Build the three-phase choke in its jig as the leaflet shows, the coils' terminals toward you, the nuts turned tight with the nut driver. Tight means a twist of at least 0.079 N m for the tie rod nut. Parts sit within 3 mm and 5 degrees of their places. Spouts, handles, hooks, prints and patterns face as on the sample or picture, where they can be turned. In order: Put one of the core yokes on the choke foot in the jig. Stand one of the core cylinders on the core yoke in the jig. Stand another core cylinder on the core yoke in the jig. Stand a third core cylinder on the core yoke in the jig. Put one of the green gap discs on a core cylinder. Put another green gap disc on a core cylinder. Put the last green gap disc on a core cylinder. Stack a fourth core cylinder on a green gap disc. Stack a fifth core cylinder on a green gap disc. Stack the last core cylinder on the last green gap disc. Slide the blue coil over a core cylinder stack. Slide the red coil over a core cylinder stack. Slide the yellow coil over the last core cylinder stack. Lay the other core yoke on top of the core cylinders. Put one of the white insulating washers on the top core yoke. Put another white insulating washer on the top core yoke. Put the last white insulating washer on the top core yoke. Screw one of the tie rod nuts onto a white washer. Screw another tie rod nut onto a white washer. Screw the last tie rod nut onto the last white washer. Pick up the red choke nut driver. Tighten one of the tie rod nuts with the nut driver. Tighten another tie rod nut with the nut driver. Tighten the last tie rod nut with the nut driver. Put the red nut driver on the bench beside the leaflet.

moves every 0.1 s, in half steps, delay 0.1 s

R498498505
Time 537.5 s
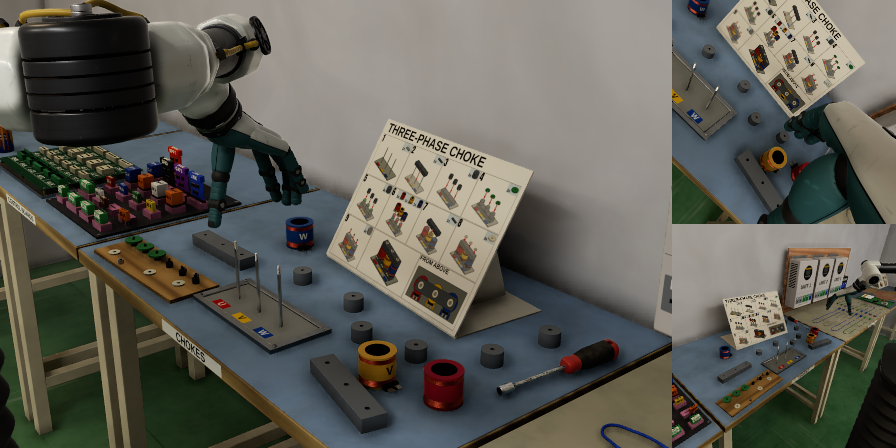C520 R470590519500600500564500577096t515488623i521606624m504606625r487607622l472604602e450529423

hold
R497496508503502503500
R494494516507504506500e501498497
R492492521513508509500e500496504
R489488529517512514500e502496499
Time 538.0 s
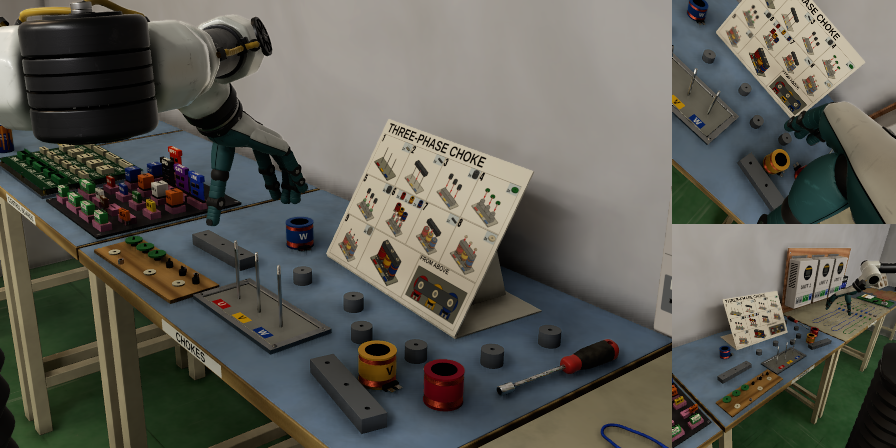C520 R469590521497600504566499575096t515488623i521606624m504606625r487607622l472604602e450528423

R489482534524516518500e500494504
R488480541529518524500e501496502
R488470547533520529500e502488499
R487470550537524534500e502494505
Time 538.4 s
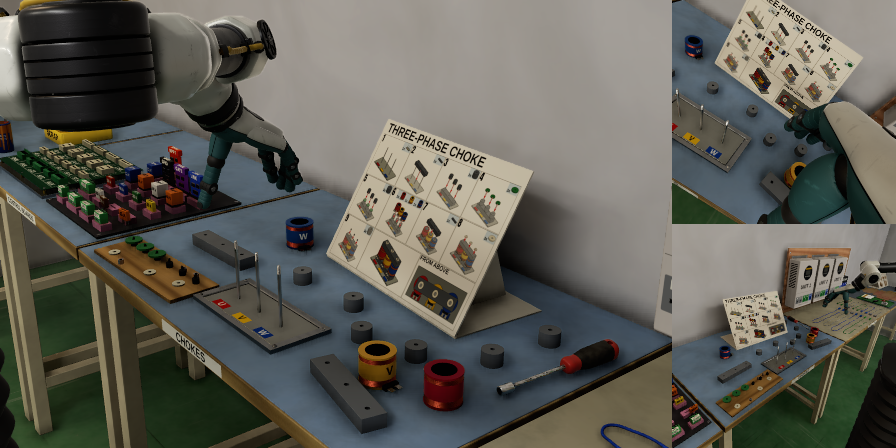C520 R467585529481595526576497565096t515488623i521606624m504606625r487607622l472604602e450525424

R491462552541528536500
R496450554543530542500
R501444555548532546500
R507436554552534551500
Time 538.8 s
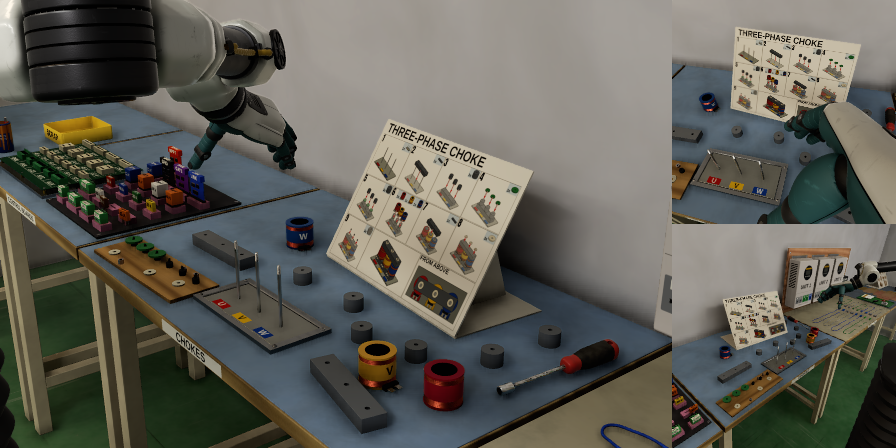C520 R465577539466577554587503550096t515488623i521606624m504606625r487607622l472604602e450522425

R516428550554536555500
R527422545554536557500
R535416539558536559500
R544414528560536560500e501500508
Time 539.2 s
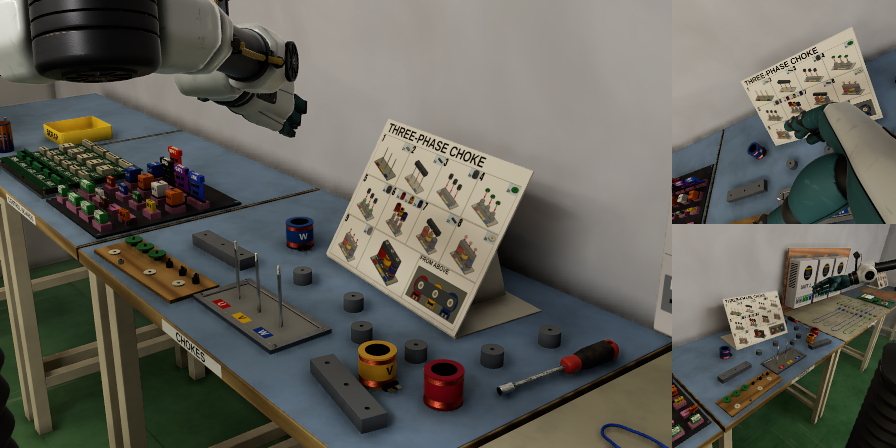C520 R471558551463528589592527530096t515488623i521606624m504606625r487607622l472604602e451516428

R550414519563534561500
R558414507565532561500
R563416498567530560500
R569418486568528557500
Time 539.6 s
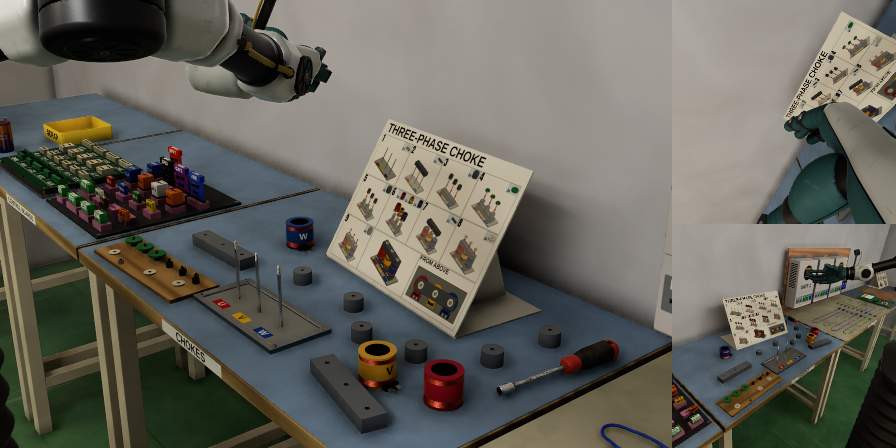C520 R483541553482479596582551527096t515488623i521606624m504606625r487607622l472604602e452513431

R569424477568526553500
R567430469568522548500
R564438462566520544500
R563444456567516540500
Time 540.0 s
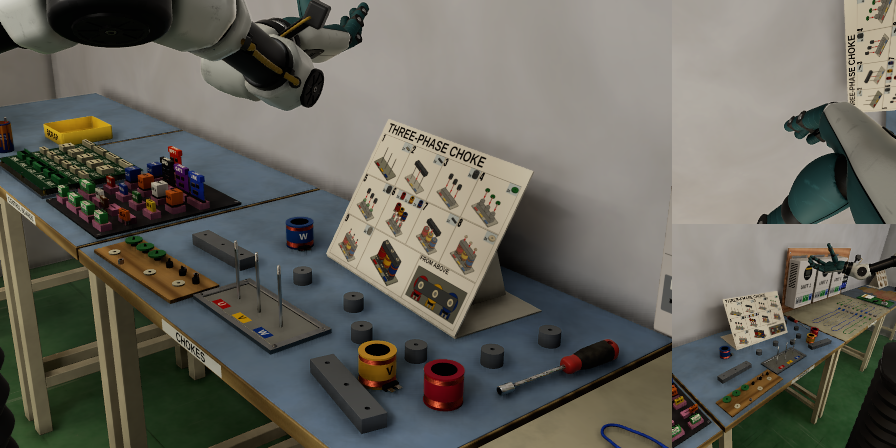C520 R501522546518431570564562544096t515488623i521606624m504606625r487607622l472604602e453510435

R557452452565514532500
R548458452563512526500
R541464450559510524500
R536470453553508520500
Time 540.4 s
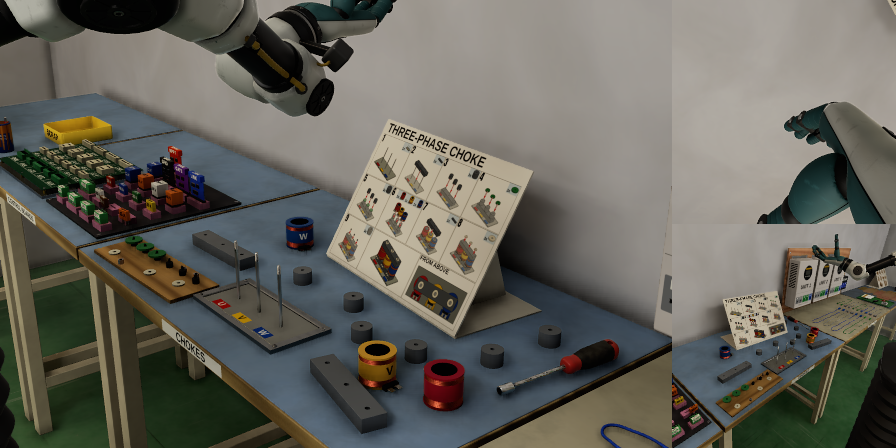C520 R513513534539414532557550565096t515488623i521606624m504606625r487607622l472604602e454507440

R527474457548506513500
R521478460542506510500
R517482464536504508500
R512486473530502504500
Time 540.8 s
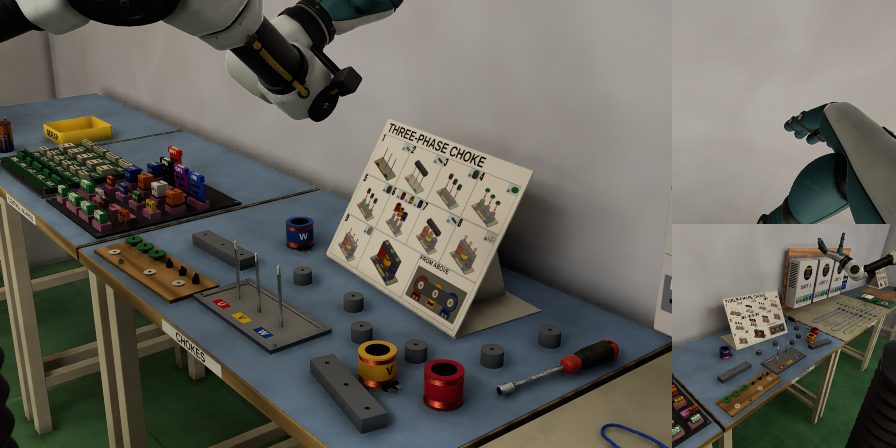C520 R519509524548412503556533576096t515488623i521606624m504606625r487607622l472604602e454506442

R508488479523502503500
R504492485516502501500
R499494489512502501500
hold
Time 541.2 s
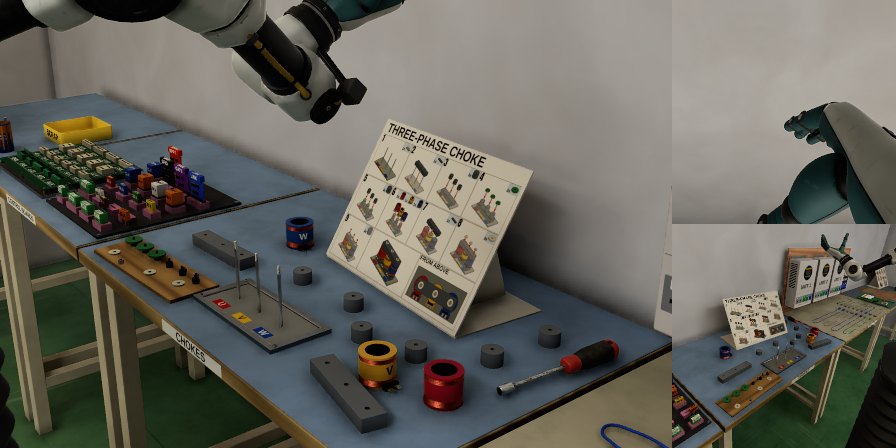C520 R521508520549413491557524579096t515488623i521606624m504606625r487607622l472604602e455506443

hold
R496496502
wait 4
R494492501
hold
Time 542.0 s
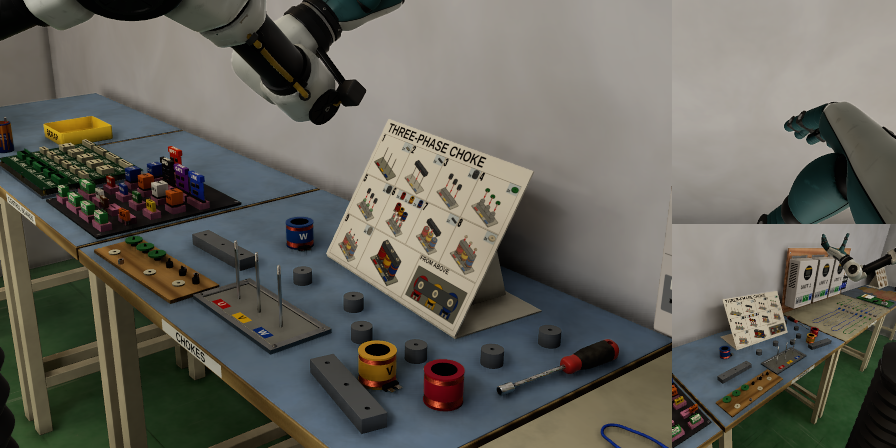C520 R521508520549413490557523579096t515488623i521606624m504606625r487607622l472604602e455505444

R494494501
hold
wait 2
R501496493504500500500
R512498473513504505500
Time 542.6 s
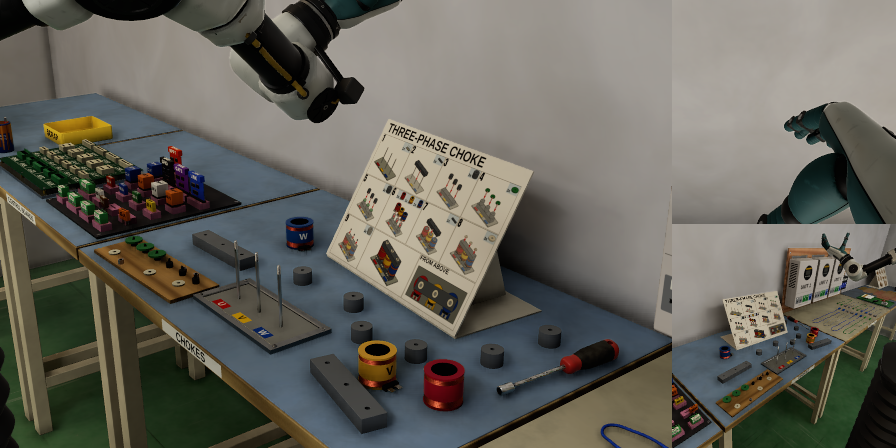C520 R521507520549413490557523579096t515488623i521606624m504606625r487607622l472604602e454505444

R527500439530510513500
R540506400548514518500
R548520368563520522500
R549540348574524523500
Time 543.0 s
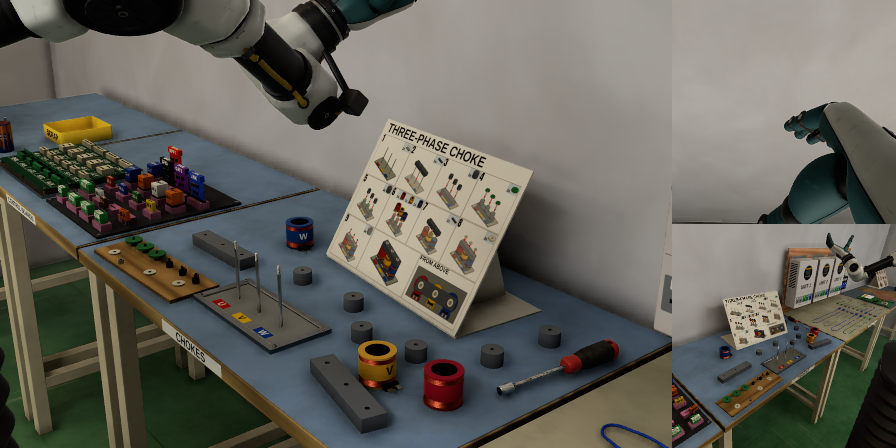C520 R527508507554422470560511579096t515488623i521606624m504606625r487607622l472604602e454510439

R544564335583530524500
R531584341585532523500
R516600352583532519500
R504606373577532515500
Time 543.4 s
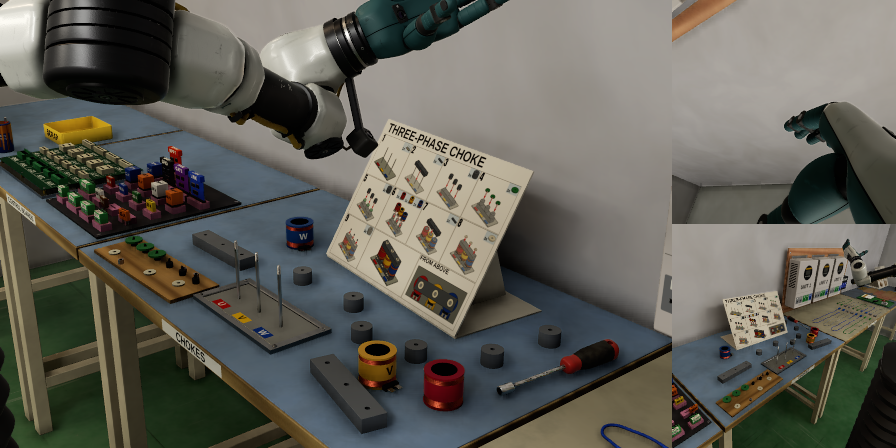C520 R536523472554462425575481563096t515488623i521606624m504606625r487607622l472604602e453524428

R495602401568532513500
R488586431552526509500
R487562457534518507500
R492532477518510505500e496530495
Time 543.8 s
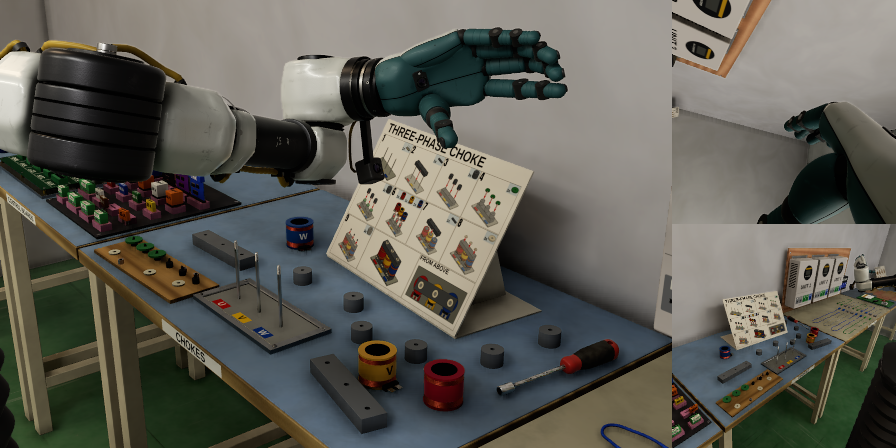C520 R536546450537509408588465532096t515488623i521606624m504606625r487607622l472604602e450537422

R495508494e500514500
Re501506502
hold
hold
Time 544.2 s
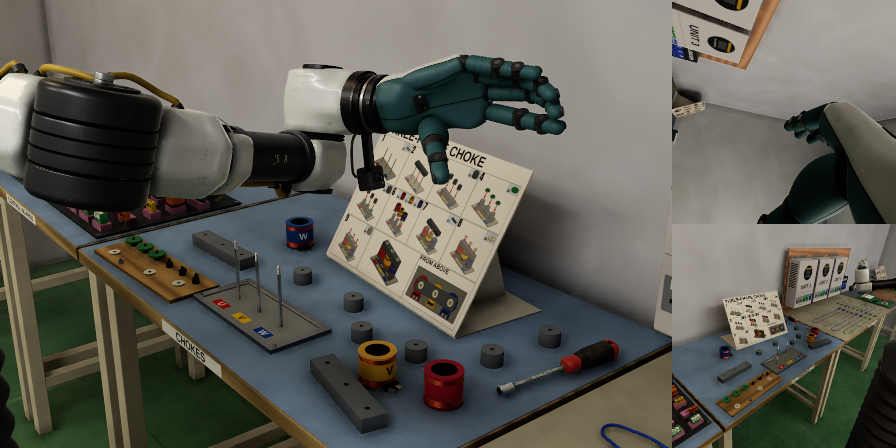C520 R535551447533517407590465525096t515488623i521606624m504606625r487607622l472604602e450541421

hold
R498496501
hold
R497500499502502499500
R498506495504502500500
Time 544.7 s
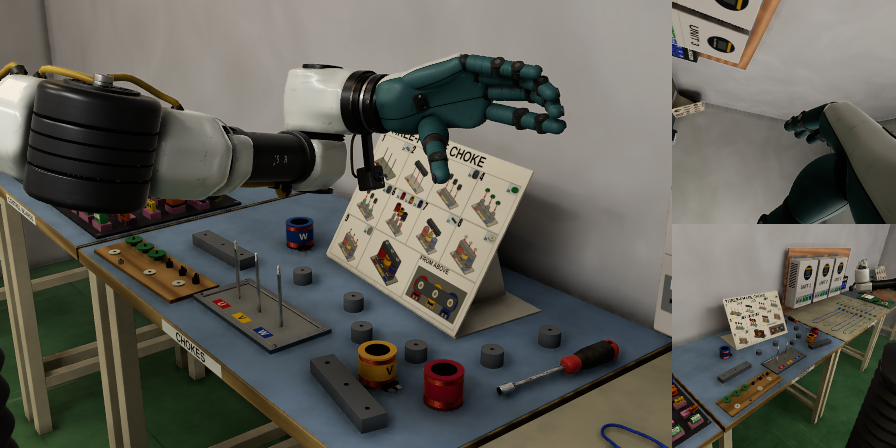C520 R535551447533517407590465525096t515488623i521606624m504606625r487607622l472604602e449542421

R496512491507504501500
R497520488512504503500
R497524488515504504500
R495534489518506505500
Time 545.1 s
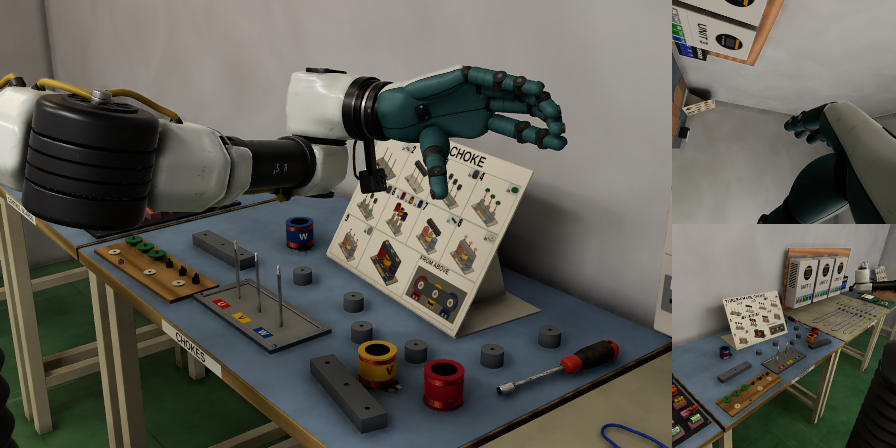C520 R534556444529526408592465519096t515488623i521606624m504606625r487607622l472604602e448548421

R493540490518506505500e490552502
R493546494520506506500e485576507
R494554501525504506500e490584516
R493558510526504508500e490574522
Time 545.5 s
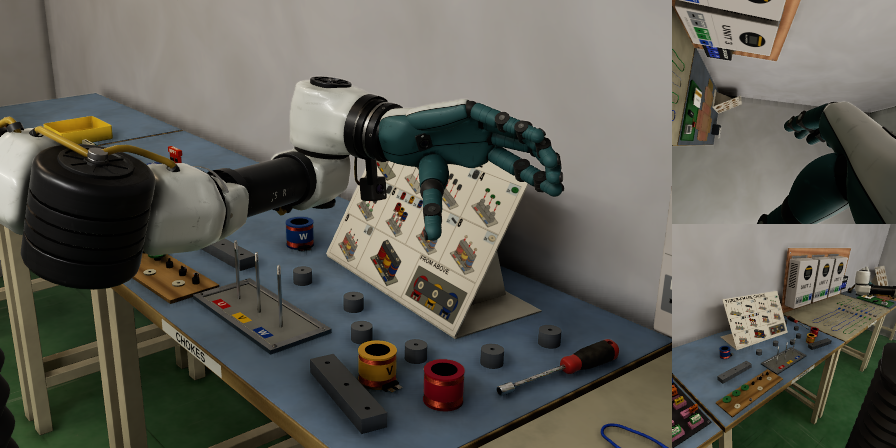C520 R533565442525538411594467511096t515488623i521606624m504606625r487607622l472604602e447556421

R492564521528504509500
R491570533531502510500
R491570548531502510500
R491568561531500510500
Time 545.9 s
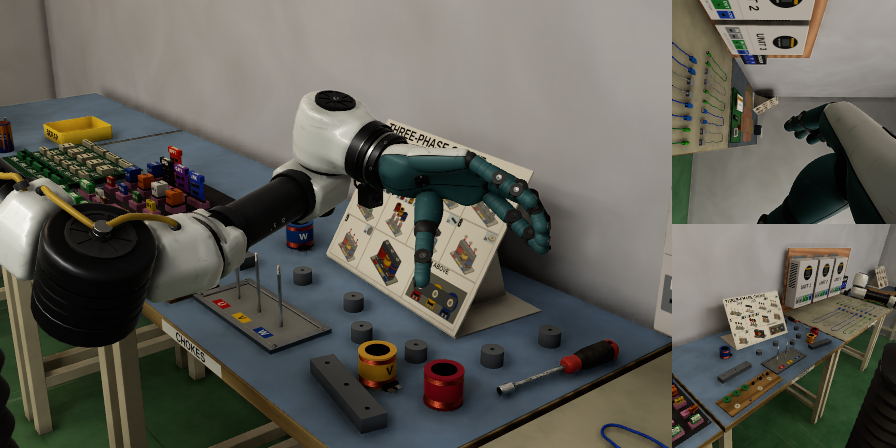C520 R532582449518560422596473502096t515488623i521606624m504606625r487607622l472604602e444576431

R490566579534496511500
R488560594534494511500
R485554608534494513500
R483546622534490513500
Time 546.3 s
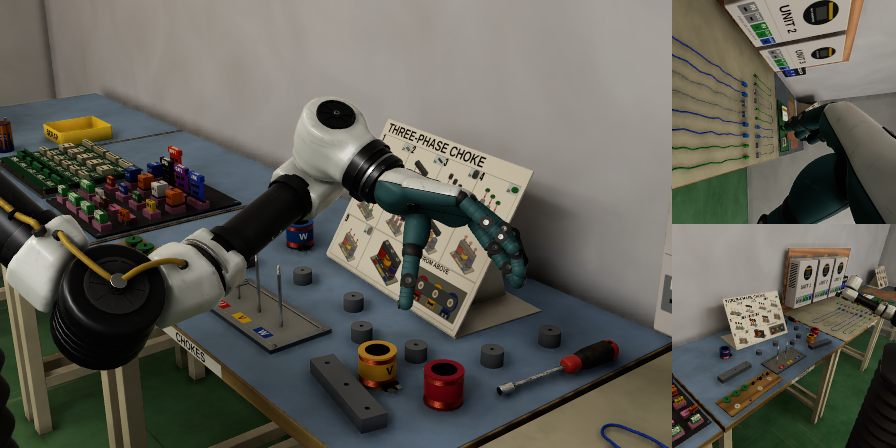C520 R530595465515576437598480499096t515488623i521606624m504606625r487607622l472604602e443587443

R484532633534488511500
R479520642533486509500
R476506645532486507500
R470498646530486508500
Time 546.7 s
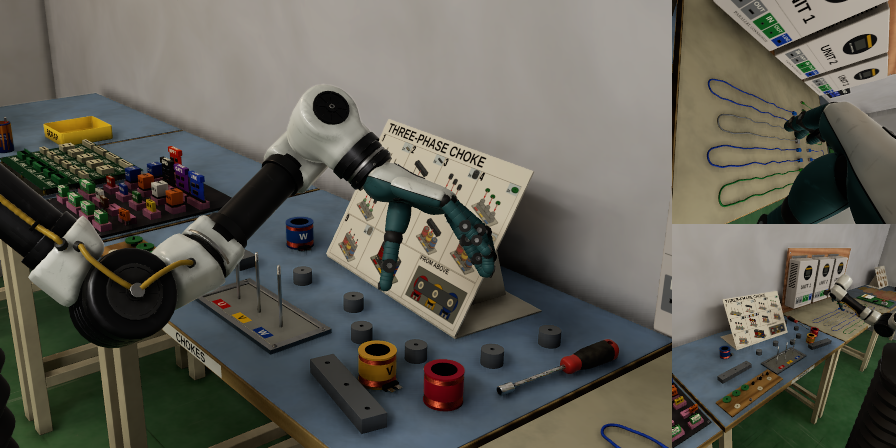C520 R526602495513590459599488504096t515488623i521606624m504606625r487607622l472604602e440596466

R463492640528488509500
R458488634526490510500
R453482625525492511500
R452476616522492510500
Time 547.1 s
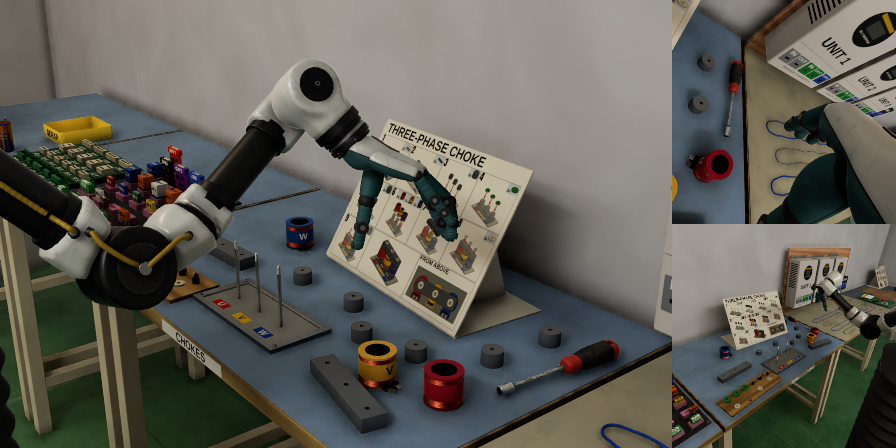C520 R519601525509597478599493510096t515488623i521606624m504606625r487607622l472604602e436597489

R451472610519492509500
R453468599517492508500
R455466589514492507500
R460468576513492505500
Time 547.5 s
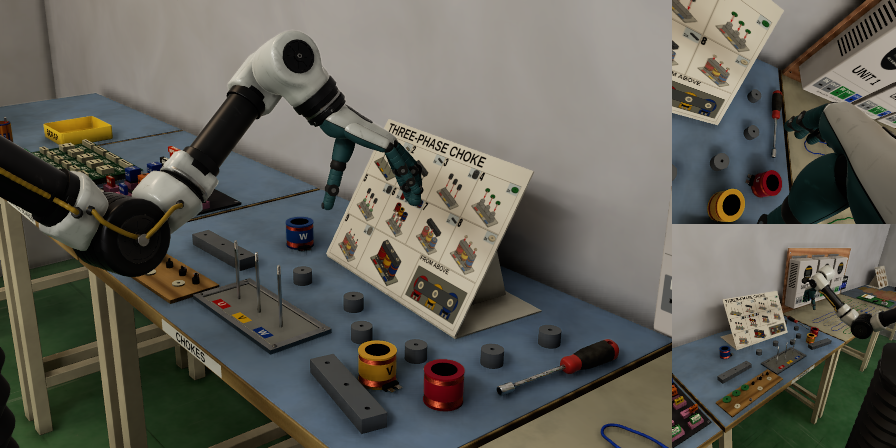C520 R508595550503600493599498516096t515488623i521606624m504606625r487607622l472604602e430592510

R465470562511494506500
R470474549509494505500
R476480535505496502500
R485486520503498501500
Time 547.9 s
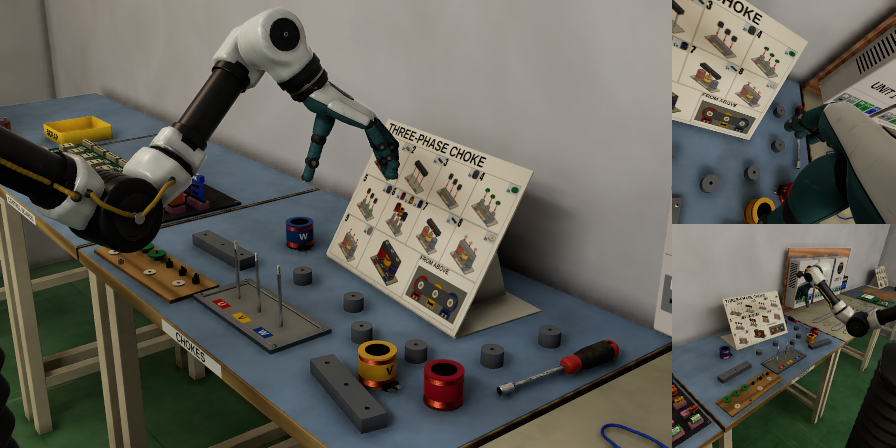C520 R502591560500600499598500520096t515488623i521606624m504606625r487607622l472604602e427589516

R491490509
hold
R497496499502500499500
hold
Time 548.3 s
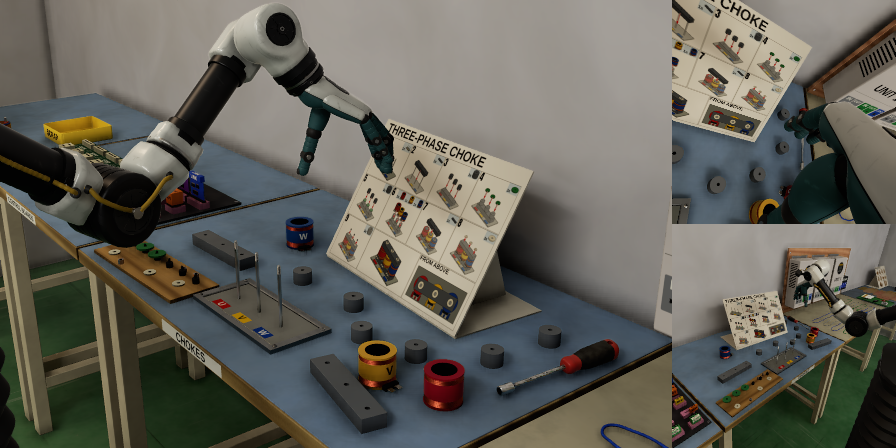C520 R501590562500600499598500520096t515488623i521606624m504606625r487607622l472604602e426588518

hold
R496498502 B501501504
B503505516
B505510531
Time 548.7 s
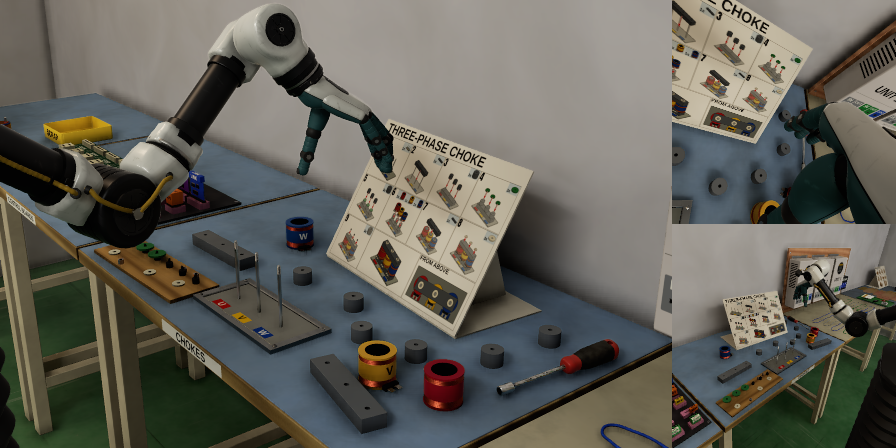C520 R501590564500600500598500521096t515488623i521606624m504606625r487607622l472604602e426588518

B507515545
B510519557
R495496502 B511522566
B512524572
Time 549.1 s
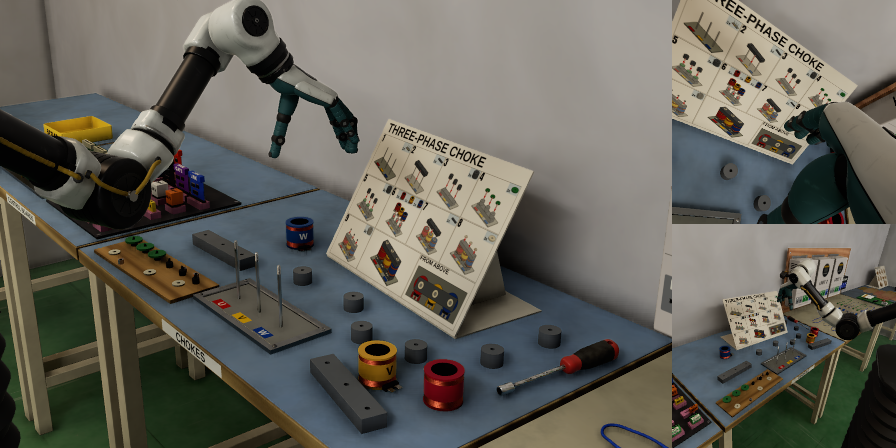C520 R486590592500600500594500535096t515488623i521606624m504606625r487607622l472604602e420588534

B511524572
B511523569
B510520562
B508517554
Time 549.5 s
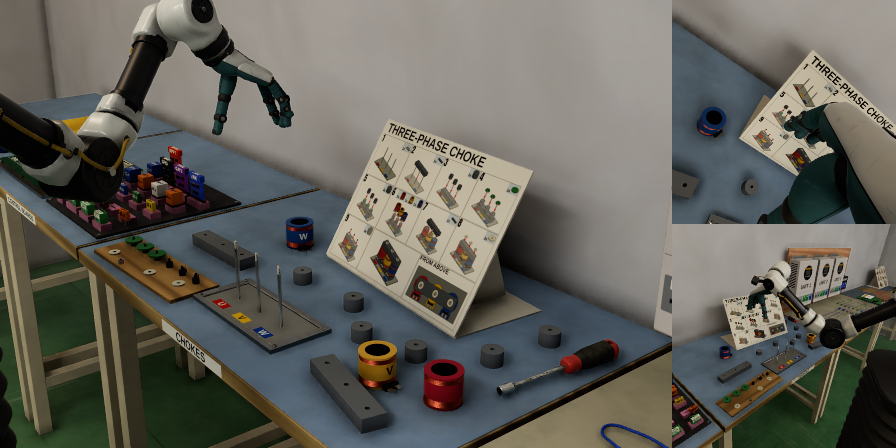C520 R457590630500600500584500554096t515488623i521606624m504606625r487607622l472604602e405589559

B506513541
B504509527
hold
hold
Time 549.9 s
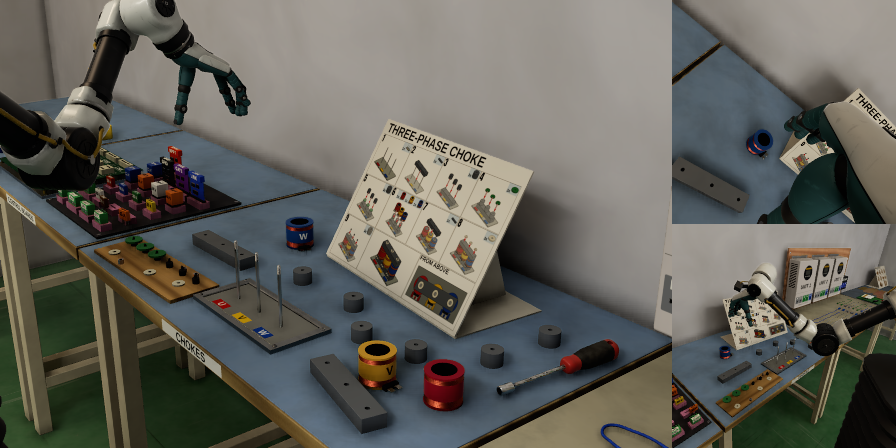C520 R440590646500600500578500563096t515488623i521606624m504606625r487607622l472604602e394589572

hold
hold
hold
hold
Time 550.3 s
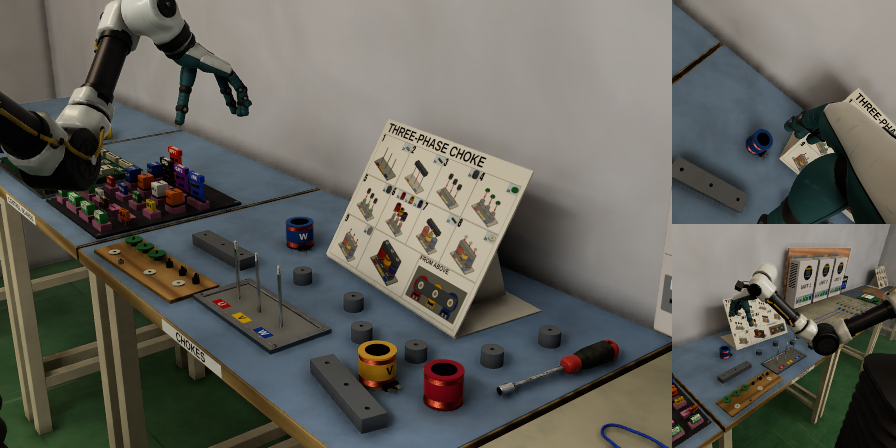C520 R441590645500600500578500562096t515488623i521606624m504606625r487607622l472604602e394589572

hold
hold
hold
hold
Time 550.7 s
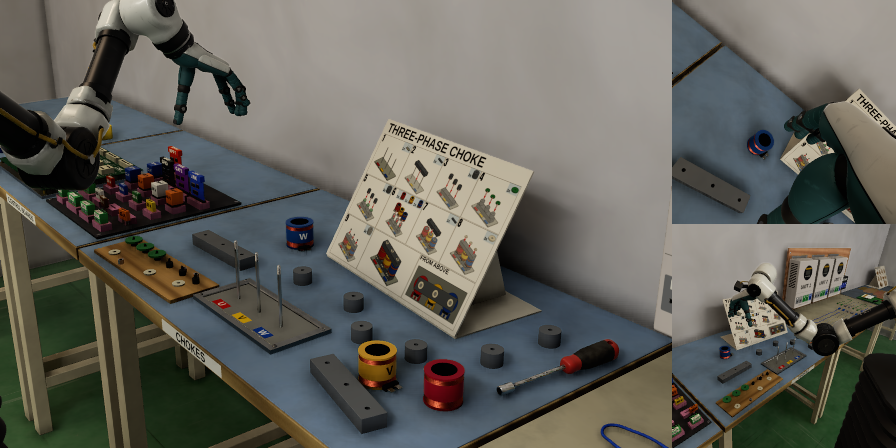C520 R441590646500600500578500562096t515488623i521606624m504606625r487607622l472604602e394588572

hold
R497502499
R497516499e503518501
R497534499e503538501
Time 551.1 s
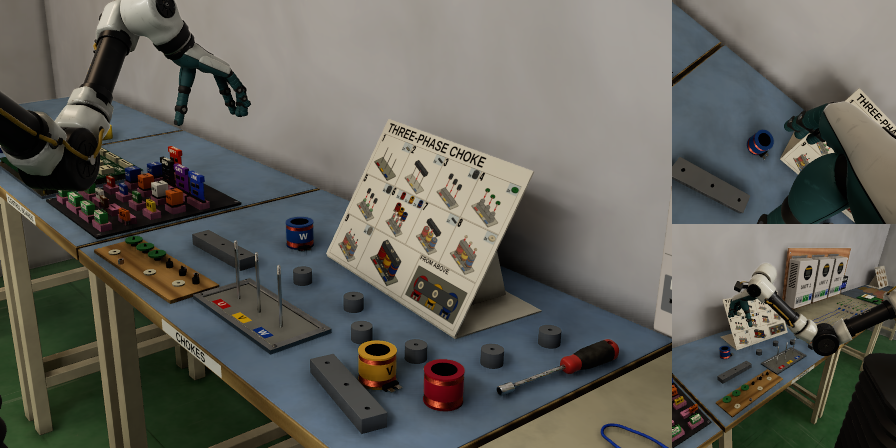C520 R441591646500600500578500562096t515488623i521606624m504606625r487607622l472604602e394589572

R497548497e503552501
R497544499e503550503
R497534499e502544505
R497518497e504534509
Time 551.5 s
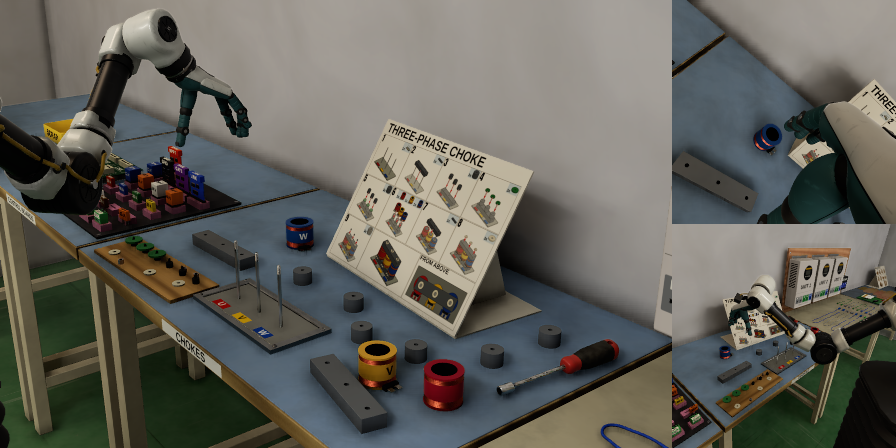C520 R441601646500600500578500562096t515488623i521606624m504606625r487607622l472604602e394598572

R497500497
hold
hold
hold
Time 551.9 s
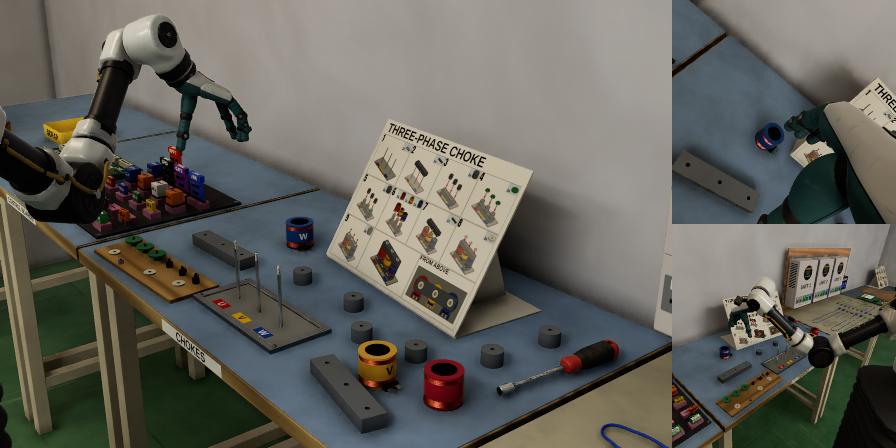C520 R441602646500600500578500562096t515488623i521606624m504606625r487607622l472604602e394602573

hold
hold
Ri501500500r500495501
Rm501500500r500472499l501485506
Ri502500500m502500500r501440477l505454502
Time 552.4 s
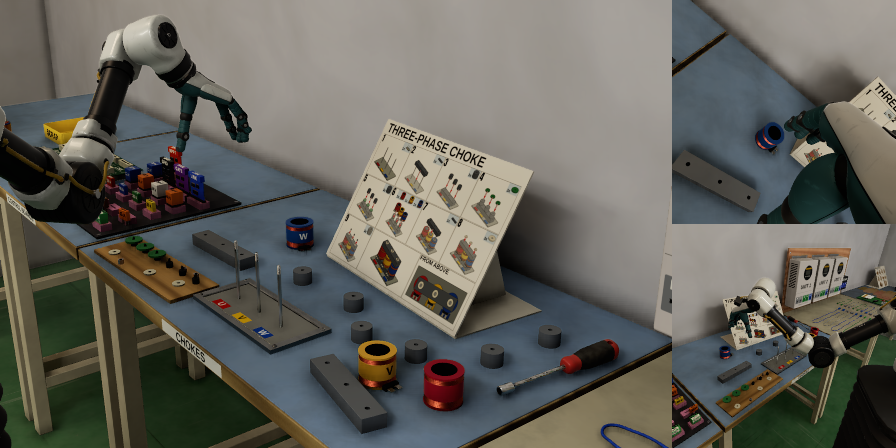C520 R441603646500600500578500562096t515488623i521606624m504606625r487606622l472604602e394602573

Rr502443452l507437477
Rr505469448l506455454
Rr502494469l504484459
Rr500500490l501500481
